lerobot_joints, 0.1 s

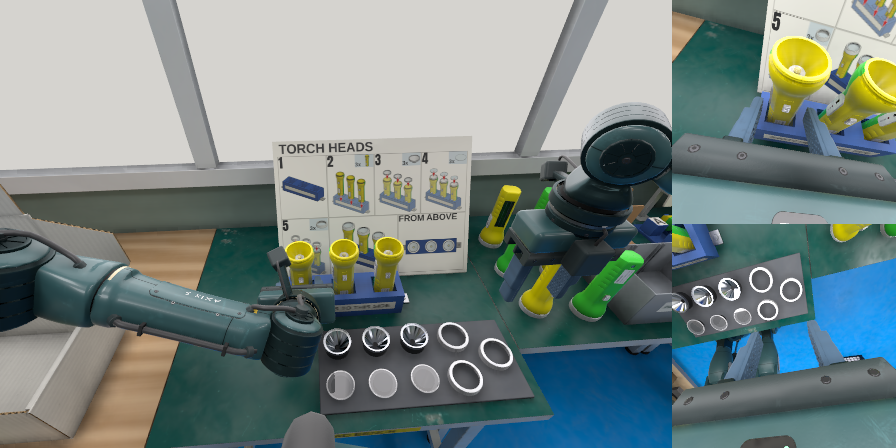R joints 88 71 -81 125 94 -97 53, 361 -288 213, 0 0 -100, 1 -100 0, 58. L joints 76 19 -112 113 11 -88 110, 485 33 98, 84 0 -54, 0 -100 -1, 52. Torso joints 412. Base. Head -4 40. Camera 114 -6 550, 76 -5 -64, -7 -100 0
{"right_j1.pos": 87.9, "right_j2.pos": 71.0, "right_j3.pos": -80.7, "right_j4.pos": 124.7, "right_j5.pos": 93.6, "right_j6.pos": -96.6, "right_j7.pos": 53.4, "right_grip.pos": 52, "left_j1.pos": 76.4, "left_j2.pos": 19.4, "left_j3.pos": -111.6, "left_j4.pos": 112.8, "left_j5.pos": 10.7, "left_j6.pos": -88.3, "left_j7.pos": 110.0, "left_grip.pos": 47, "t1.pos": 412.4, "forward.pos": 0.0, "left.pos": 0.0, "turn_left.pos": 0.0, "pan.pos": -4.0, "tilt.pos": 40.0}

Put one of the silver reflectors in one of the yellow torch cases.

{"right_j1.pos": 84.9, "right_j2.pos": 66.9, "right_j3.pos": -82.6, "right_j4.pos": 123.9, "right_j5.pos": 89.8, "right_j6.pos": -93.5, "right_j7.pos": 56.3, "right_grip.pos": 52, "left_j1.pos": 79.1, "left_j2.pos": 23.8, "left_j3.pos": -108.9, "left_j4.pos": 121.3, "left_j5.pos": 17.7, "left_j6.pos": -90.8, "left_j7.pos": 108.0, "left_grip.pos": 47, "t1.pos": 412.5, "forward.pos": 0.0, "left.pos": -0.1, "turn_left.pos": 0.0, "pan.pos": -3.9, "tilt.pos": 40.1}
